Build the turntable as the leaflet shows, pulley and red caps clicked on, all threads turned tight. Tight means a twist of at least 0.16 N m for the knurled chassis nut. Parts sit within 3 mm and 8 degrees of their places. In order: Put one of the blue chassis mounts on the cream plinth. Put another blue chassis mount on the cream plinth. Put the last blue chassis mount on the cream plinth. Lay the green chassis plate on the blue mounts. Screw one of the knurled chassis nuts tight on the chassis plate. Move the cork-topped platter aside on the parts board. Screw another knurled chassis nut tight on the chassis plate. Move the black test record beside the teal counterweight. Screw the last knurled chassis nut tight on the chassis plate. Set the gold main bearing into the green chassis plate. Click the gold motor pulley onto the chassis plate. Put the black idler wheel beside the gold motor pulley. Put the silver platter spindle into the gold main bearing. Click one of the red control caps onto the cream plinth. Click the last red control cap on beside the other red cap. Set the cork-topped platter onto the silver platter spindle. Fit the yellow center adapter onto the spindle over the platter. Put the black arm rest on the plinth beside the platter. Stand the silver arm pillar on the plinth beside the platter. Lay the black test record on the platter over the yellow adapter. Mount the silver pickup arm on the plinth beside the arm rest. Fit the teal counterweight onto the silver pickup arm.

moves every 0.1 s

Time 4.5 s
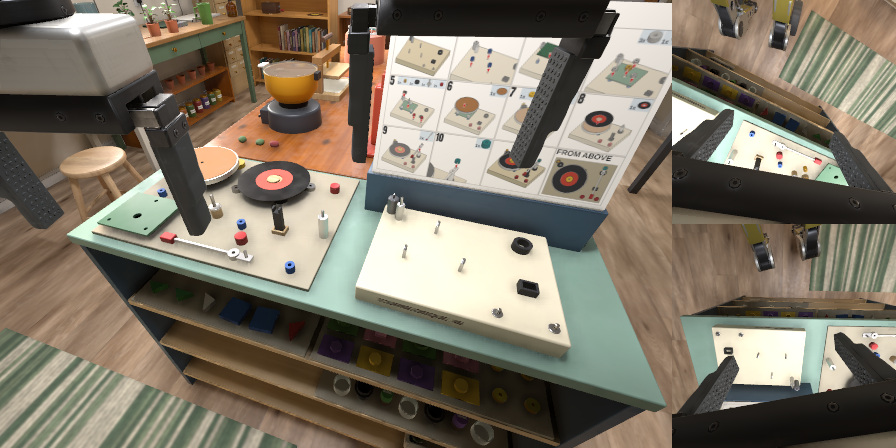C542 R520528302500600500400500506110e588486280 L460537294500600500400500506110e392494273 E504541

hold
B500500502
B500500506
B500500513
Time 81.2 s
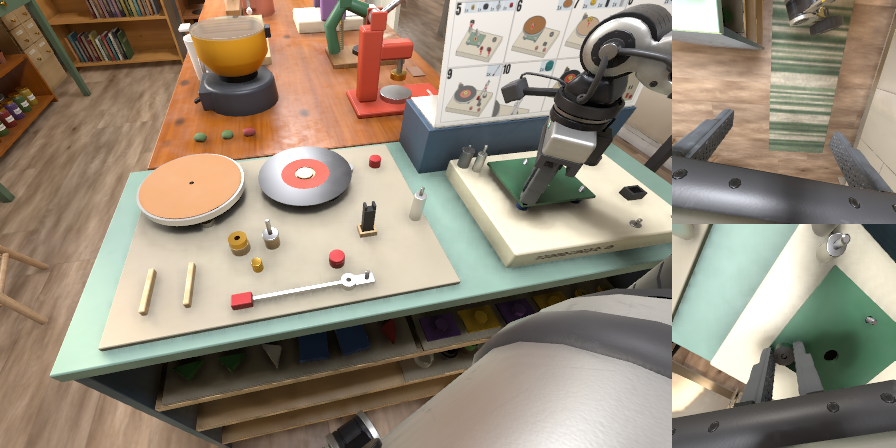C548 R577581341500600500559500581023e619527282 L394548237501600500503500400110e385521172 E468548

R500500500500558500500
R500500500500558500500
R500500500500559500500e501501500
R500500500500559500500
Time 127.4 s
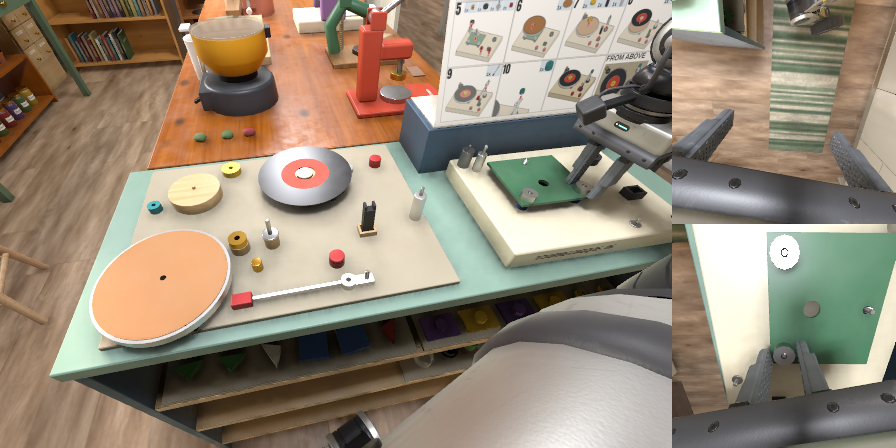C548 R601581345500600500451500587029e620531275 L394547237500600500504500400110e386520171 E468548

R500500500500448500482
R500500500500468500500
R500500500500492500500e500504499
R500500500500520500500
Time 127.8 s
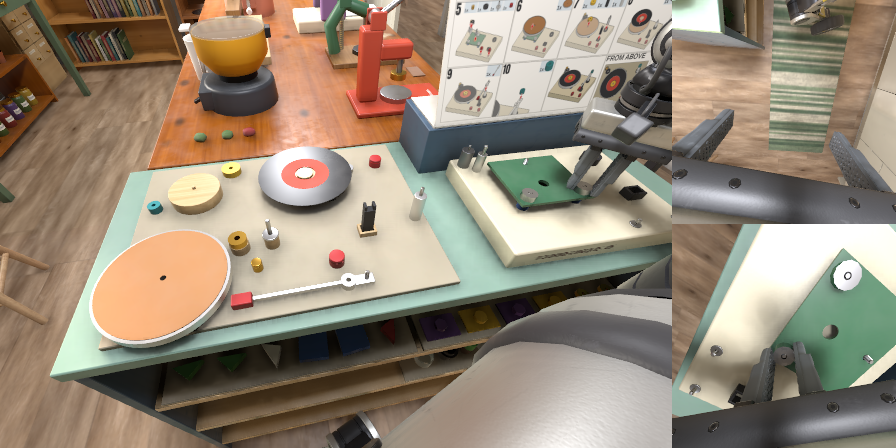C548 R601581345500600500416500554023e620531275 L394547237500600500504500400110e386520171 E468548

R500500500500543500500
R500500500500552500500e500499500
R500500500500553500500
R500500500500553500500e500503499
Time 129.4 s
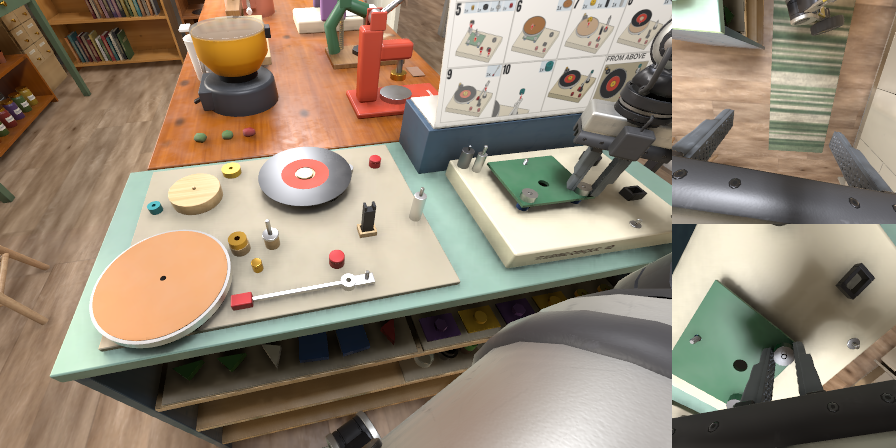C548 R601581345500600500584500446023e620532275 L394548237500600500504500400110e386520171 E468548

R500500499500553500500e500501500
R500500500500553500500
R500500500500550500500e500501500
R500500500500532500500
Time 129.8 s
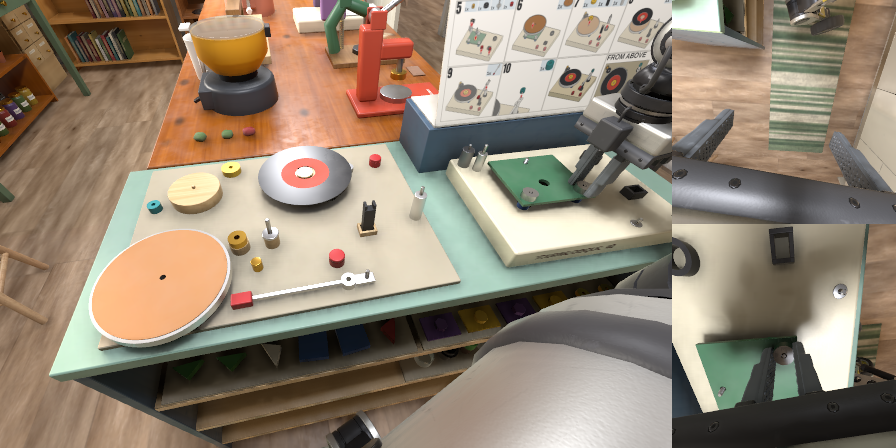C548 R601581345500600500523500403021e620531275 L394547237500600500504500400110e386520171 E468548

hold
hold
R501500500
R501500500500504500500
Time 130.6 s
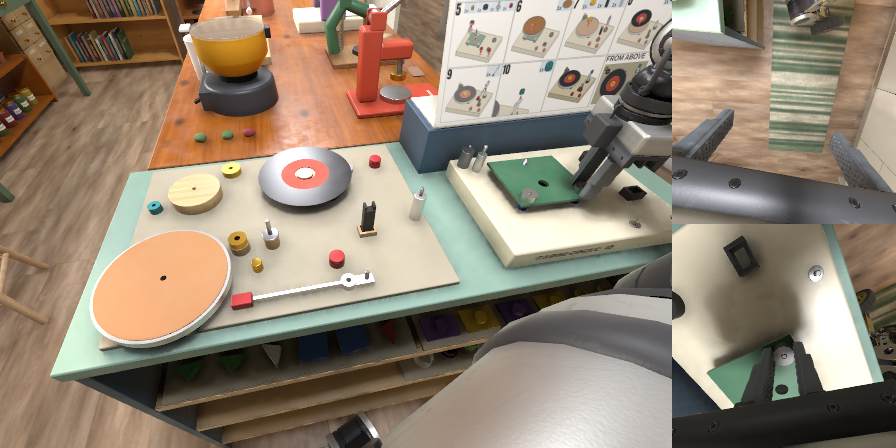C548 R601582345500600500491500400023e620533275 L394548237500600500504500400110e386520171 E468548

R500500500500508500500
hold
hold
R500500500500501500510
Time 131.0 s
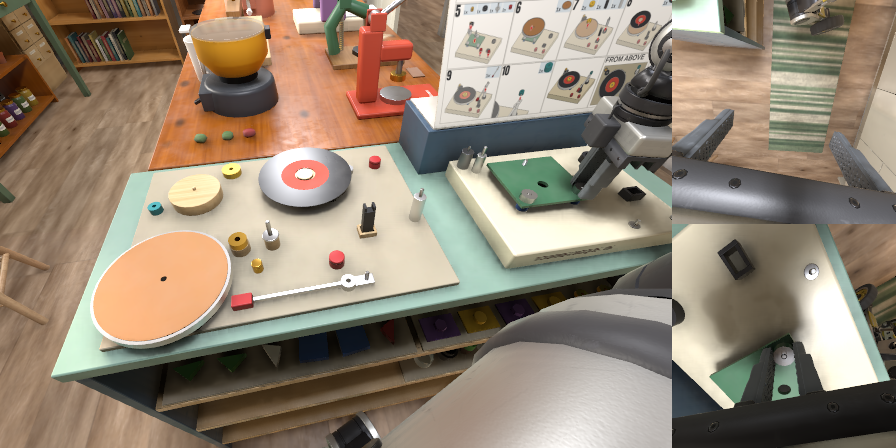C548 R601582345500600500487500401023e620533275 L394548237500600500504500400110e386520171 E468548

R500500500500501500508
hold
hold
hold
hold
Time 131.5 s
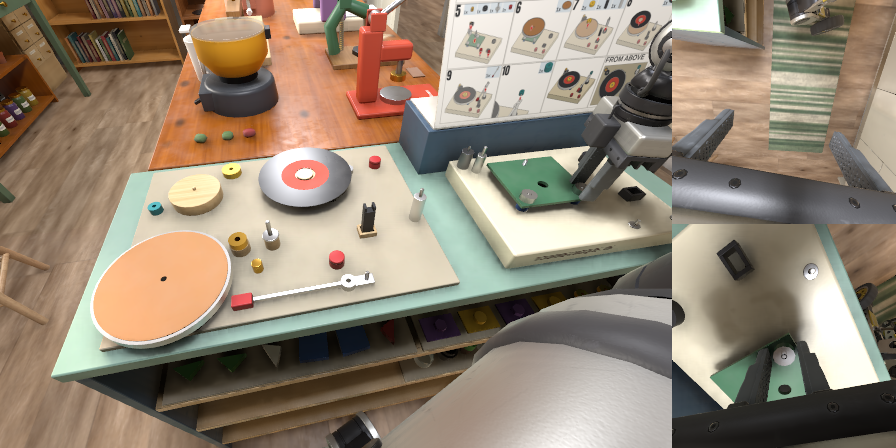C548 R601582345500600500486500401031e620533275 L394548237500600500504500400110e386520171 E468548

R498493500500499500500
R494487500500495500500
R481488501500482500500
R468492502500469499500
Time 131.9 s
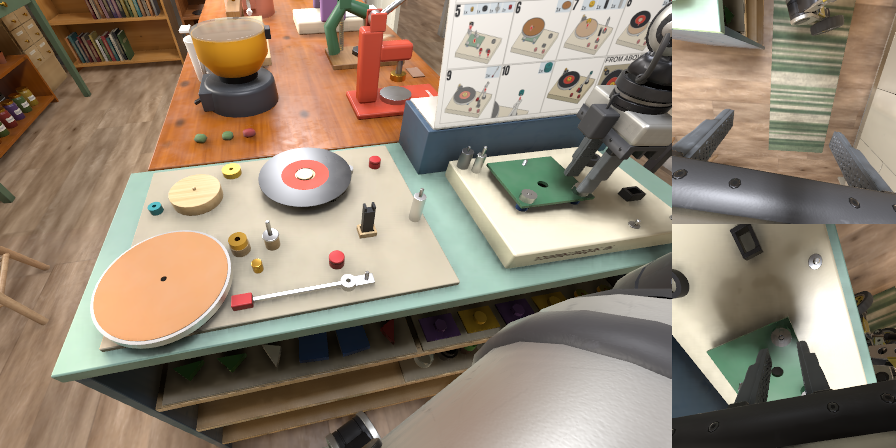C548 R595578345500600500505500400031e620532277 L394548237500600500504500400110e386520171 E468548

R461495501500461498500e496498518
R461496500500458498540e496499517
R462497500501457498540e495501517
R461497500501457499540 L501500501500501500500
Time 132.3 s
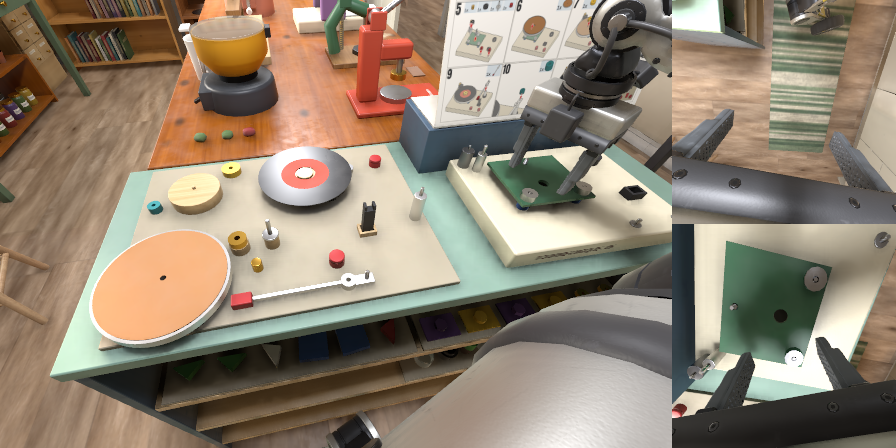C548 R578575345503600503564500423084e618531285 L394547237500600500504500400110e386520171 E468548

R461497500501458499539 L504505506500505501500
R462497500501458499500 L509511513500511502500
R463498501502457500500 L517518525501521504500
R463499503502457500500 L526523536501530505500
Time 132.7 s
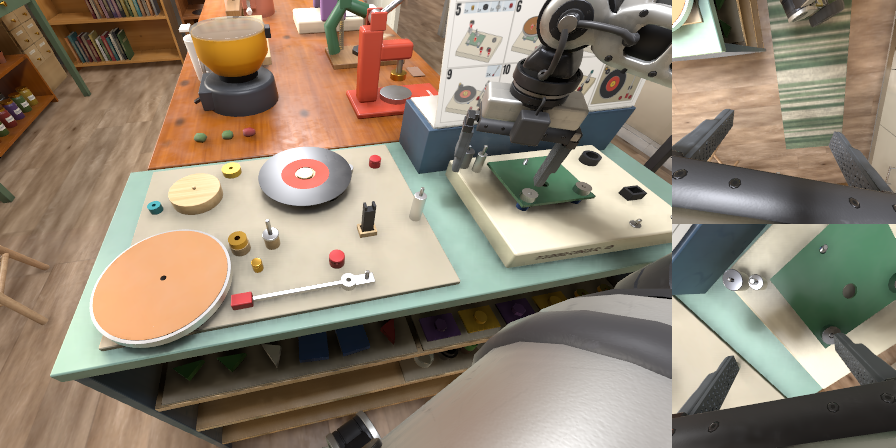C548 R561574345502600507598500479110e615529293 L399553246496600501480500402110e384516175 E468548

R463500505502458500500 L532524543502536505500e494468540
R464500507502458501500 L535523547503540504500
R465500509502458501500 L537520547503543504500
R465501510502457501500 L538518548503544503500
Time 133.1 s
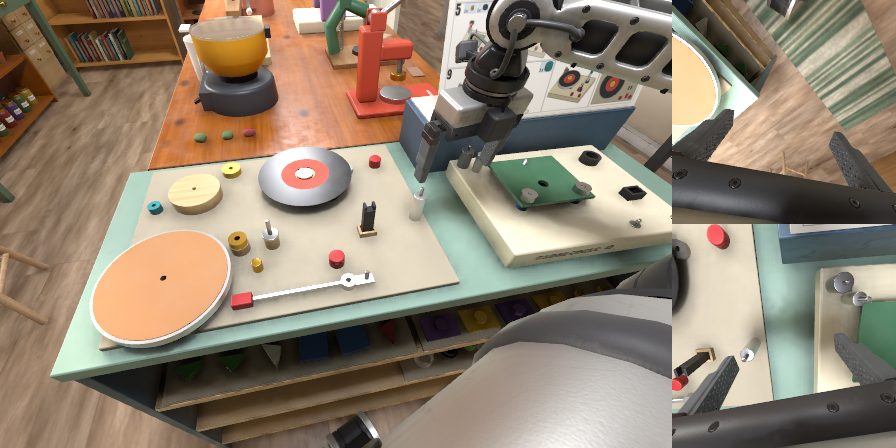C548 R545574349496600509591500542110e609527304 L415563266491599508427499432110e382503197 E468548

R465503512501457501500 L539516548504543501500e506486556
R466503515501458502500 L540513548504542500500e510490556
R467503517501458502500 L540512548504538501500e513496557
R468504519502457502500 L541512549503533500500e516501556
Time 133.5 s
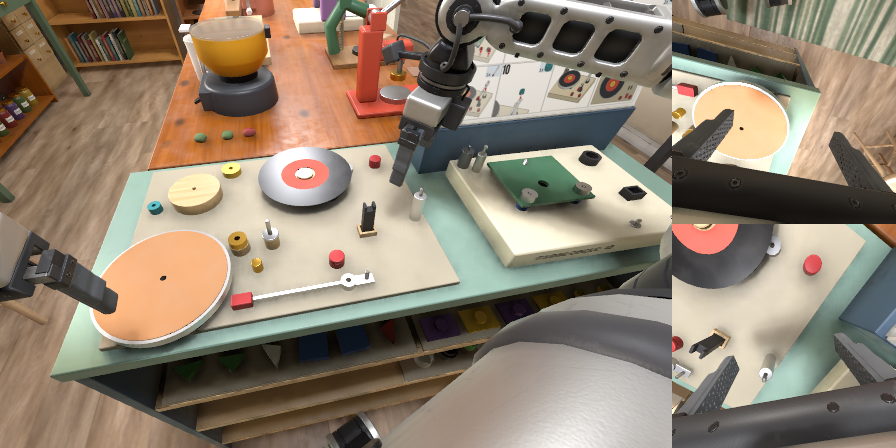C548 R530576355489599505546500589110e600526315 L432569286497599515401499485110e386499222 E468548

R468506521501457502500e474496523 L541512549503527499500e520505555
R468506523501457503500 L540511549503522499500e524507552
R468505524501457503500 L540511548503517500500
R469507524500457502500 L541510548502512500500
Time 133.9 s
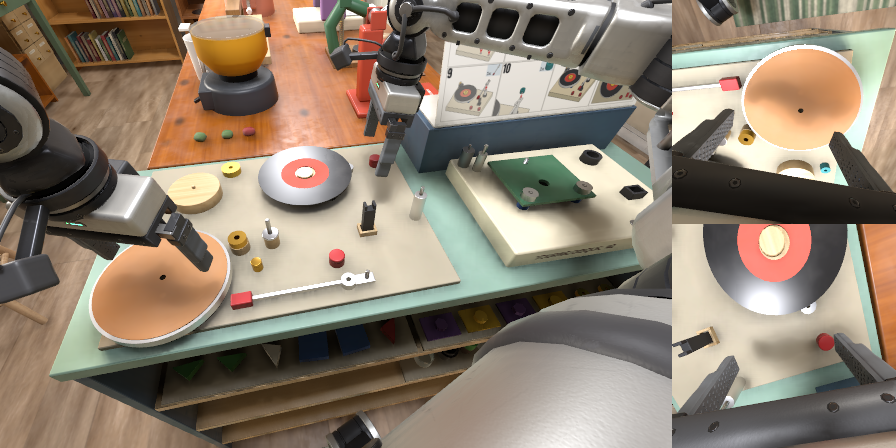C548 R516578366485599497482500598110e586525326 L450574307503598518401500516110e397501246 E468548

R469506525500457502500 L541510549502508499500
R469507525500457502500 L540511549502504499500e541512542
R469506525499457502500 L540510549502502500500
R470506525499458502500 L540510548501502500500
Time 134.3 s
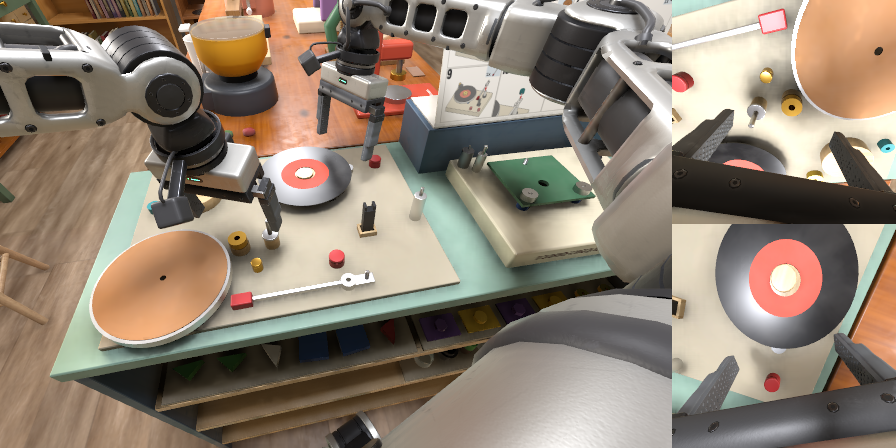C548 R502581377487598485426501567110e565527335 L468579328504598519403500522110e415508265 E468548

R472505522499463501500 L535509542
R476505520500468501500 L530507536
R481505516500475501500 L524507529502501500500
R488507511500484500500 L516509520
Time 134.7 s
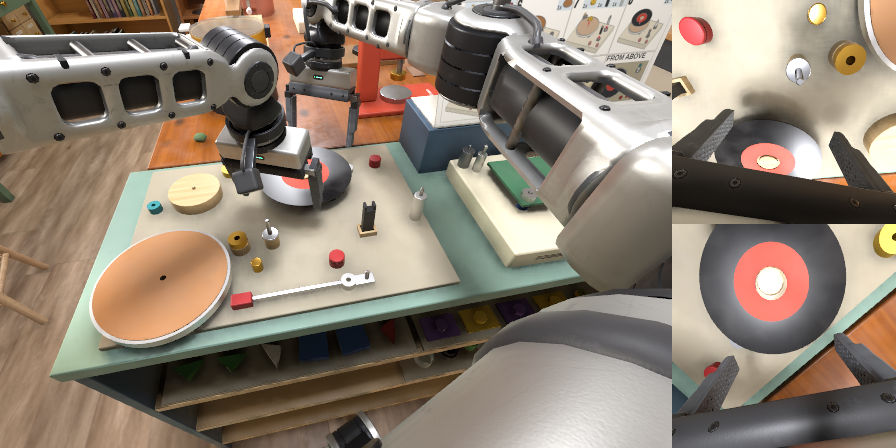C548 R492583384493598479404500529110e539528337 L480583342505598519403500525110e433517275 E468548

R494507506501491499500 L508508512
hold
hold
hold
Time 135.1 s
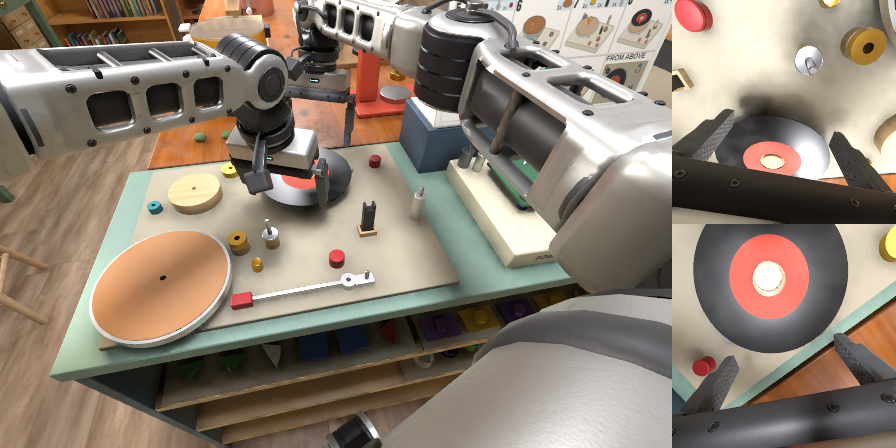C548 R491585385495598480403500524110e533529336 L481585344505598520403500524110e437519276 E468548

hold
hold
R500506499 L501506502e503500500
R499512497500500501496 L501511503500500500496
R499514495 L502513505
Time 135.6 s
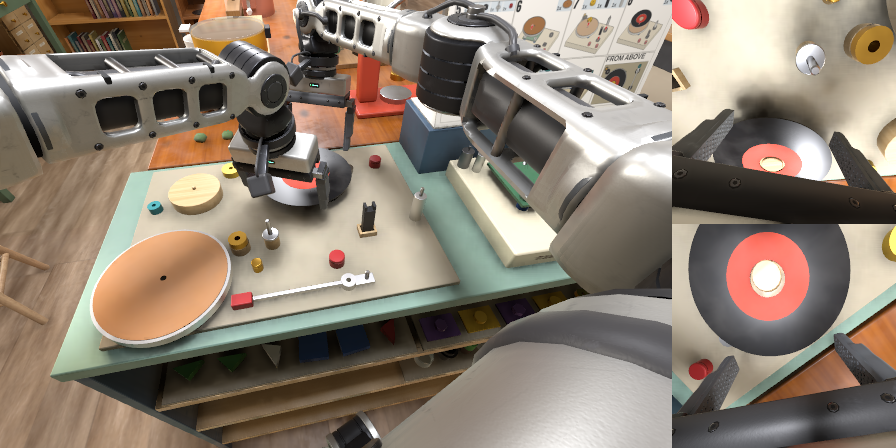C548 R491588385495598480403500525106e535531336 L482588345505598520403500524106e438520276 E468548

R498512494 L502512508
R497507492 L502508508
R499503492 L502503506
L501500504
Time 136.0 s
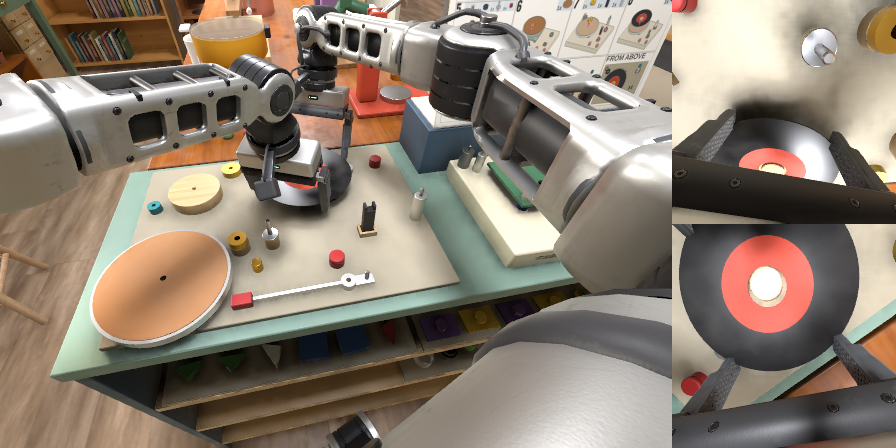C548 R491591382494598481403499525106e539532336 L482591348505598519403500524106e442524277 E468548

hold
R498500497
hold
hold
hold
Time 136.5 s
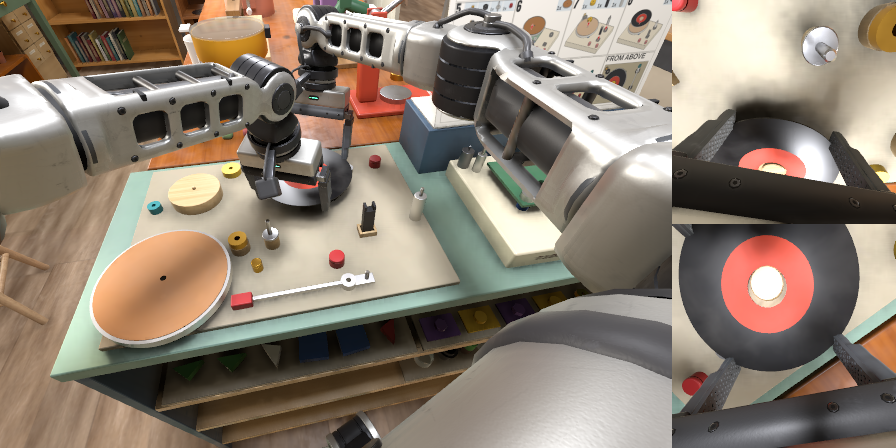C548 R491591382494598481403499525106e539532336 L483591348505598519403500525106e442524277 E468548

R498499498 L500498502
R498496498 L500494502
R498491497 L498490501
R494487495499502500500 L492487500501503500500
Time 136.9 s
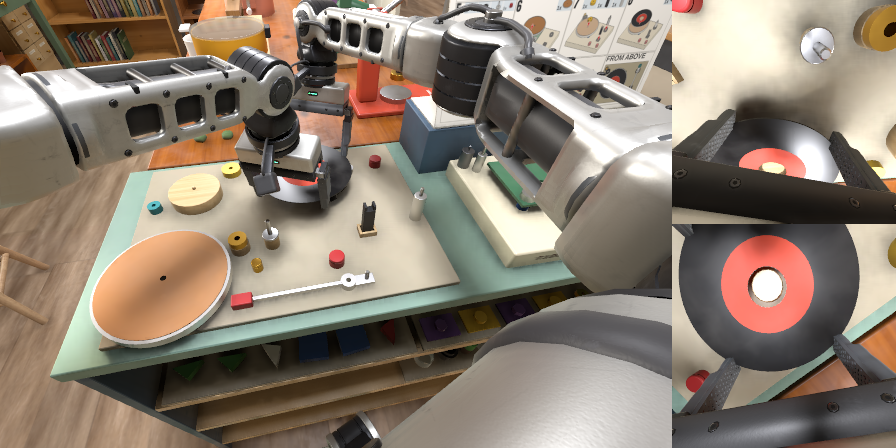C548 R490588382494598481403499525106e539531336 L482589348505598519403500525107e442523277 E468548

R489486493499506500500 L483486499501506500500
R481488489499509500500 L471488497501510499500
R474491486499512500500 L462490495501512499500
R469493485499513500500 L456492495501513500500e465492488
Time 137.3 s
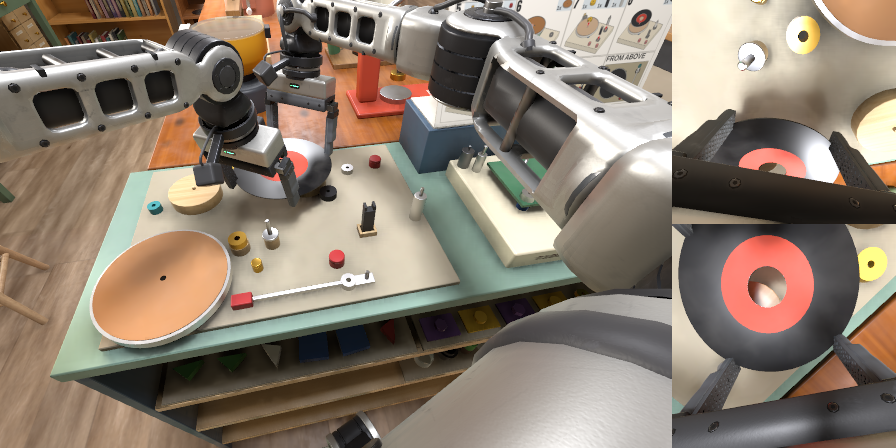C548 R482584378492598482409500540106e538529336 L468584346508598518408500540107e430520274 E468548

R466494485499513500500 L454493496501513500500
R465495485499512500500 L453494496500513500500
R464495485499512501500 L453496496500512500500
R464496485499512501500 L454497497501512500500
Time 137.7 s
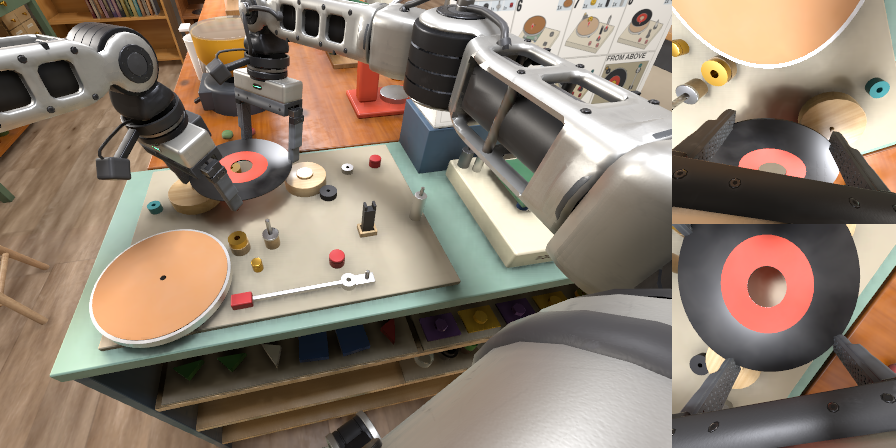C548 R468582372488598484418500558106e530528335 L448582343512598516418500557106e417520268 E468548

R464497485499512501500 L454497497501512500500
R463498484499513500500 L454498497501513500500
R465500484500513500500 L455500498500513500500e488504492
R471504486500512501500 L462505499500513500500e494505496
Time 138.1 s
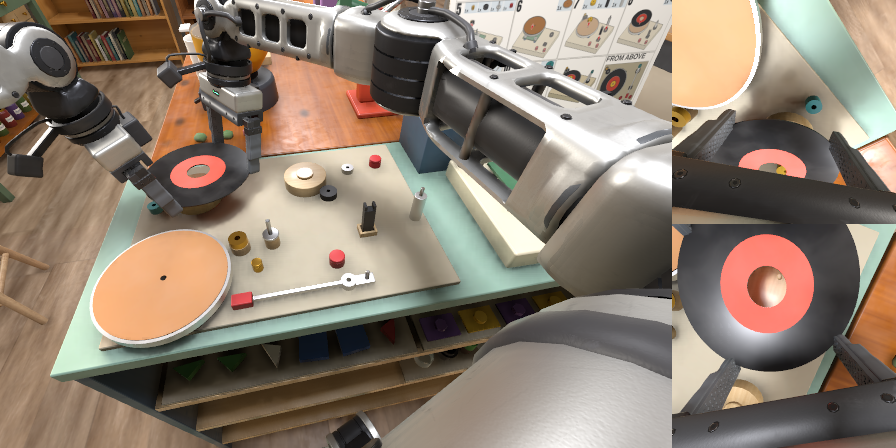C548 R453582366485598487431500573106e521528332 L428582342515598513431501573106e409522264 E468548

R478510488499511501500e489501496 L472510500501511500500
R487516491499509500500e494505497 L483516501501508500500
R493517494500506500500e500507499 L492518502501506500500
R498516497 L498515502
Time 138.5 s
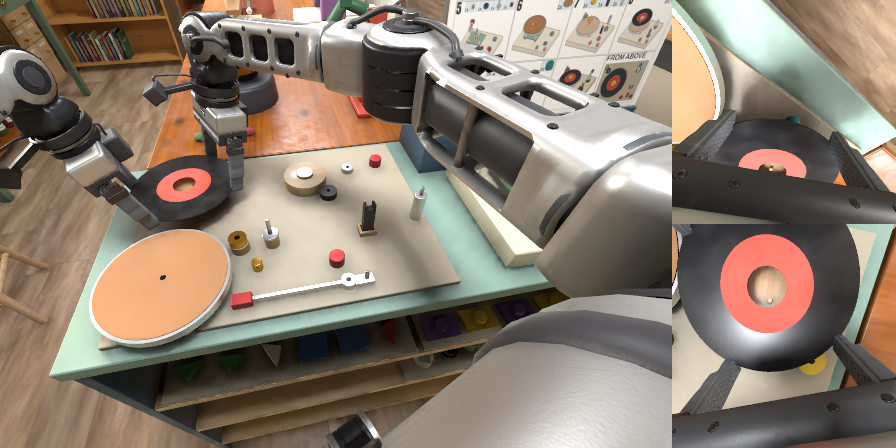C548 R449589363484598488440500580106e518530331 L421589342517598512440500580106e408526264 E468548

R499511499499500501504 L501511501500501500504
R499505500
R501501501500500500500 L499501500
R502500501 L498500498
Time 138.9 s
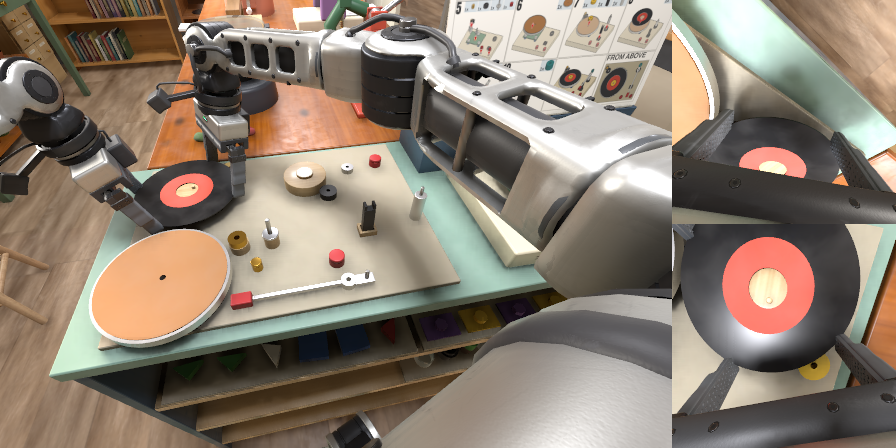C548 R449591363483598487440500580110e518531331 L421591342517598512440500580110e409528264 E468548

R503500502 L498500498
R503500502 L498500499
R502500502 L498500499
hold
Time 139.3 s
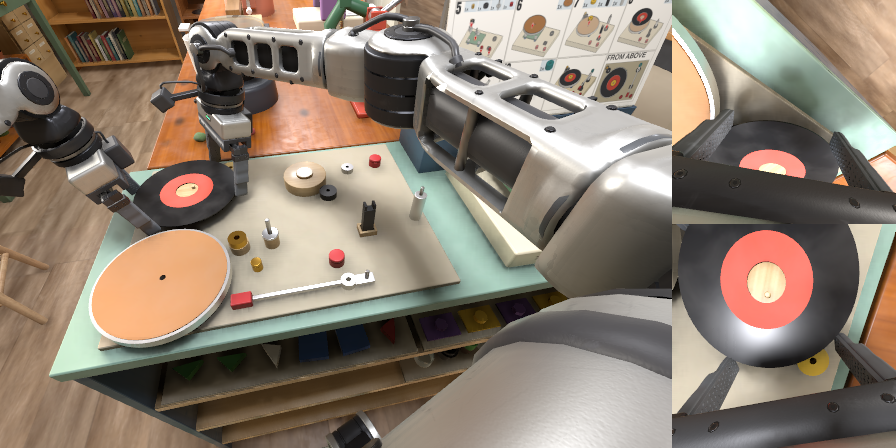C548 R449591364483598488440500580110e519531332 L420591342517598512440500580110e408528263 E468548

hold
hold
R501496501 L499496499
R502492501 L497493498
R503491502 L497491498
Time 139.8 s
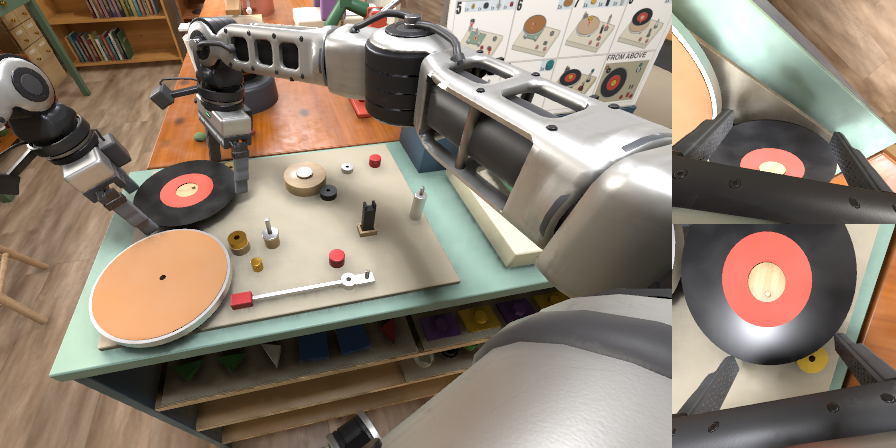C548 R450589364484598488440500580110e519531332 L419589341517598512440500580110e407527263 E468548

R504492502500500500460 L498491497500499500500
R509492501500500500460 L497490493500494501500
R517493499501499499460 L494489485499488501500
R533495497502498497460 L490483472498478501500
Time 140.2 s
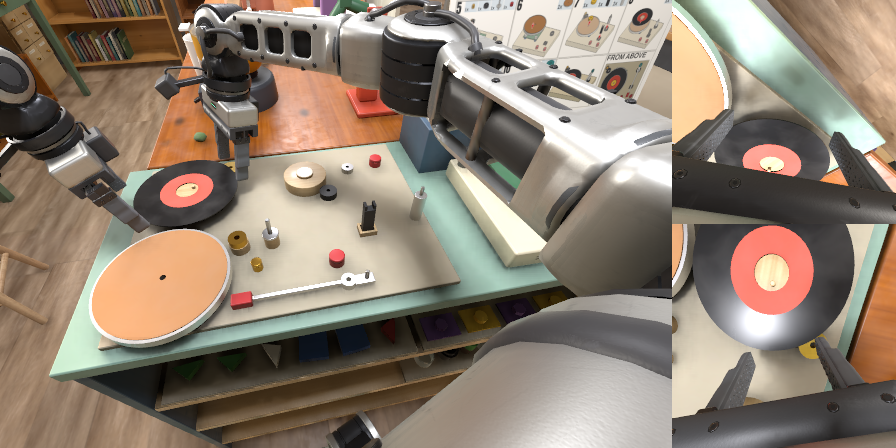C548 R454586365484598488440500580070e525529334 L418585338515598513433500574110e403524259 E468548

R548497496503498496464 L486477459498469502500e468471463
R558498497504498495500 L485475450497464502500
R561499500504498495500 L485476446497462501500
R560500508503498495500 L484479444496461500500
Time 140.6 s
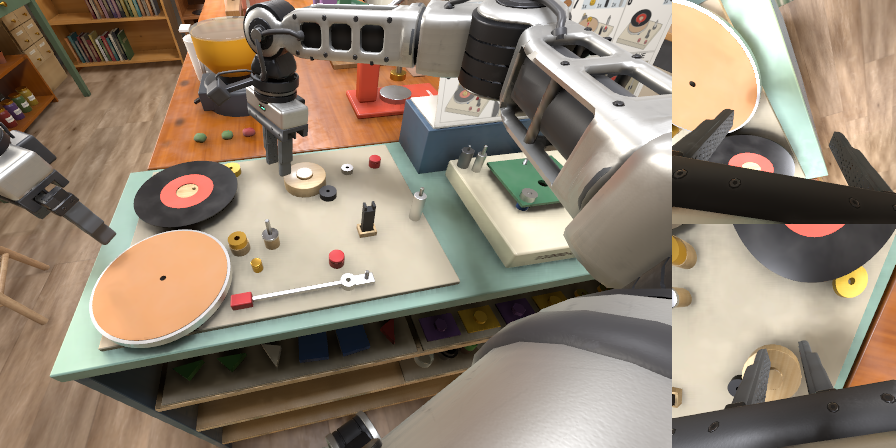C548 R478585364491599494437499578034e548526337 L411575317504599515405499531110e389512240 E468548

R559500515503498494500 L485482443496461500500e483482453
R556501519503498494500 L486485441496462500500e486485451
R550501520503498495500 L487487440496463499500e488491450
R534504515502498497500 L487488440496464498500e491496449
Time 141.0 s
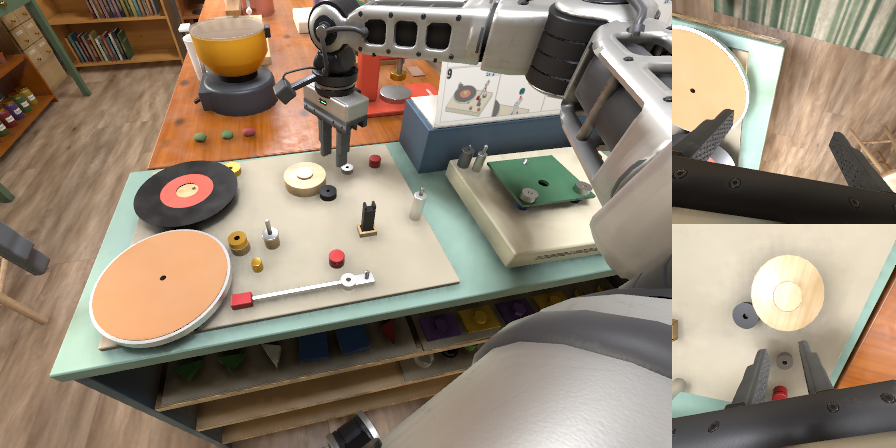C548 R502585371498600499435500576034e564525335 L405568292497599511403500474110e382506218 E468548

R518507508501499498500 L487489441496463498500
R507505503501500499500 L487486441496462498500
L487483441497461498500
R500500500 L488479442497460498500
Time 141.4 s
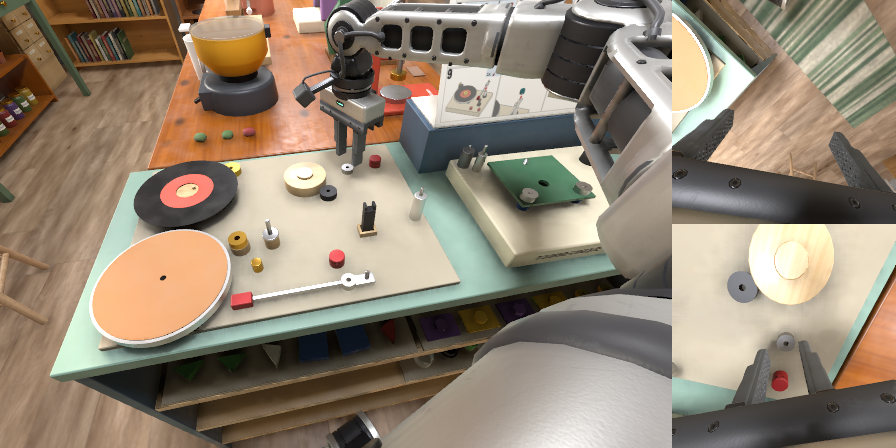C548 R507587373500600500434500576034e567526334 L400561266496600505433501425110e381509194 E468548

L488477444497459497500
L488475448498459496500
L489475453498462497500
L492481466498472498500
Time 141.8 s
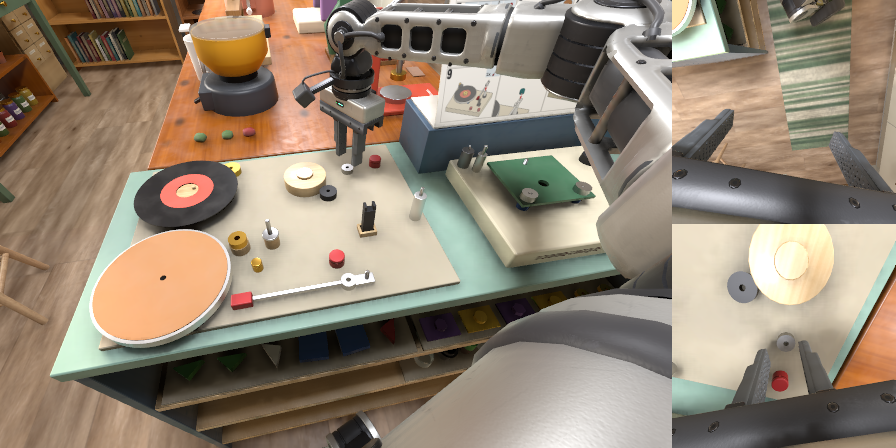C548 R507587373500600500435500576034e567526334 L395551243499600501488501401110e384518175 E468548

L495488479499483498500
L497493490499492499500
hold
L499500500
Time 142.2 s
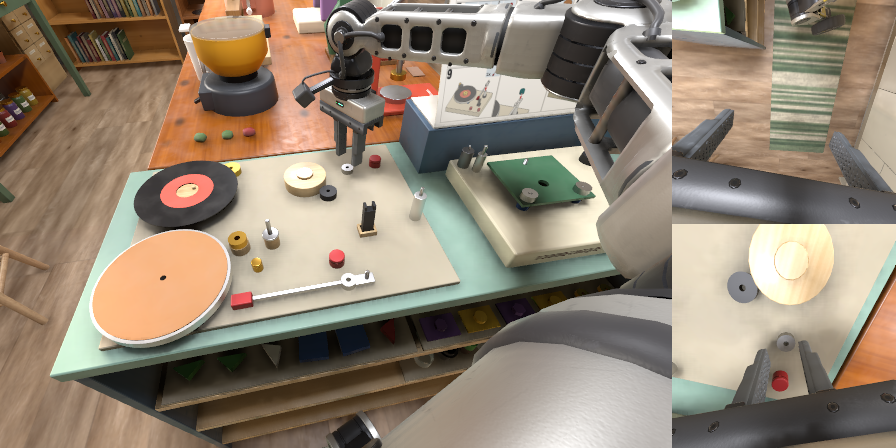C548 R507587373500600500435500576034e567526334 L394547237500600500504500400110e386521171 E468548

hold
hold
hold
R499507501
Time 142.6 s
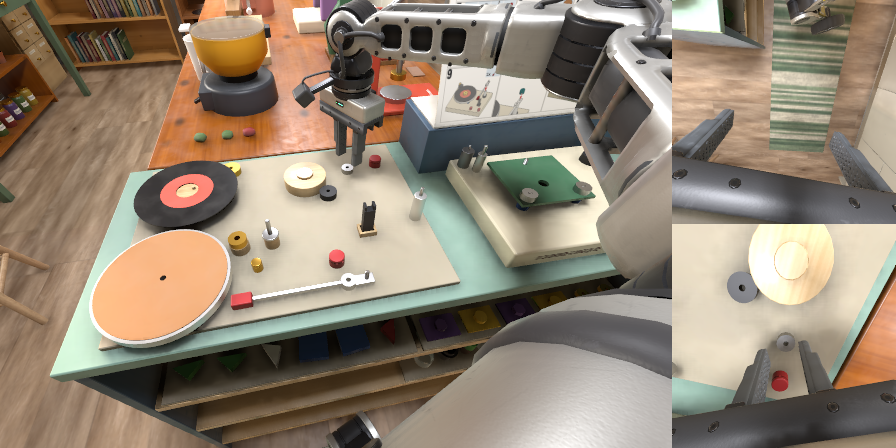C548 R507587374500600500435500576034e567526334 L393548237500600500504500400110e385521172 E468548

R499514502
R499518501
R499516500
R500509500
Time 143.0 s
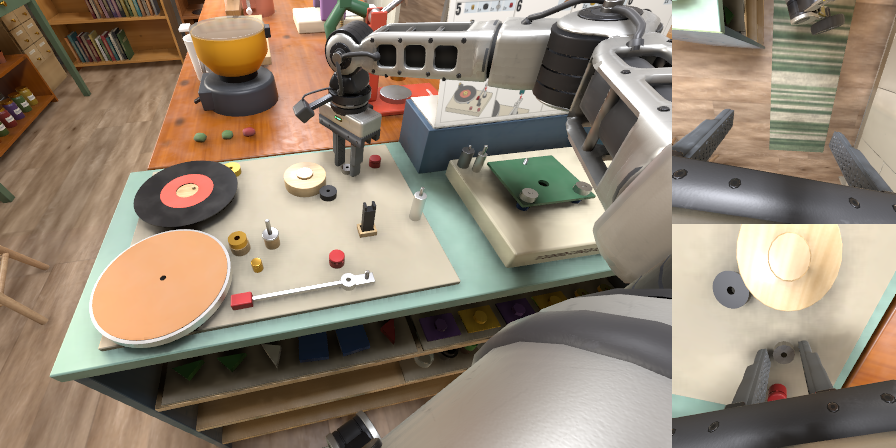C548 R506594374500600500435500576034e566528334 L393548237500600500503500400110e385521171 E468548

hold
hold
R500500500500500500466
hold
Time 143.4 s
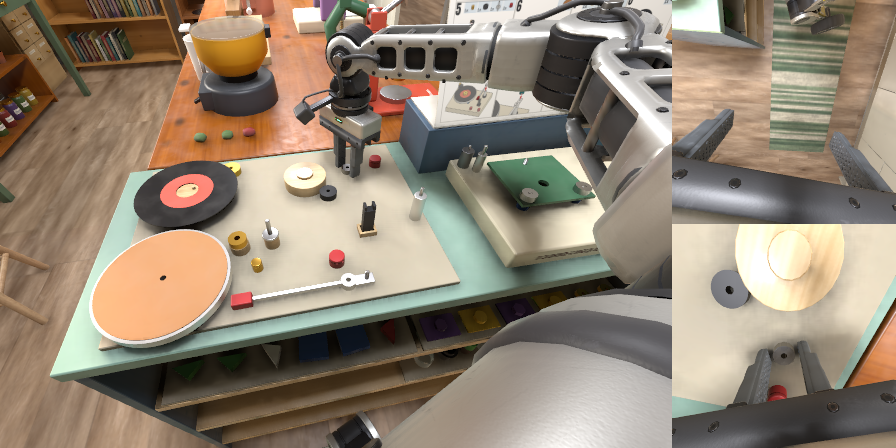C548 R506594374500600500435500576022e566529334 L393548237500600500503500400110e385521172 E468548

hold
hold
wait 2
R503494499500499500500
R509487496500497500500
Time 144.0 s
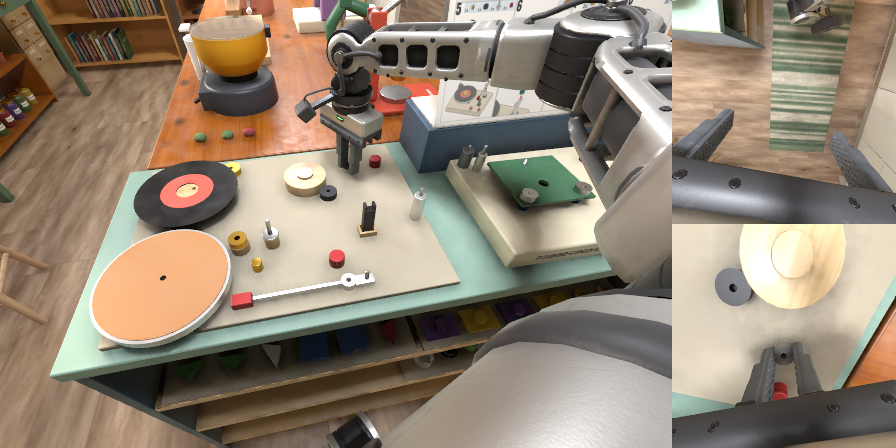C548 R507592374500600500433500575021e567528334 L393548237500600500503500400110e386521171 E468548

R525484487500492500500
R542484479500486500500
R552484476500482500500
R556485475499480500500
